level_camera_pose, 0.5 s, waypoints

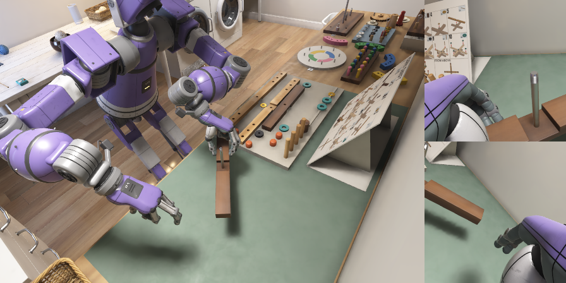R -199 563 339, 0 100 0, 97 0 -23, 96, tips 15 -12 123, 24 105 124, 6 106 125, -10 40 66. L -30 607 573, -1 95 -33, -100 0 4, 34, tips 16 -23 124, 23 -71 125, 7 -71 125, -10 -43 55. Base. Camera 736, -7 70 71, 99 10 0
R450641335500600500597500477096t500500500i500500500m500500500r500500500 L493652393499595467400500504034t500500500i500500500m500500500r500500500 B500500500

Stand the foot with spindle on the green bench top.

R450641335501600500597499477096m499500500 L485673387501594465400500495019t505460483i498522493m498519492
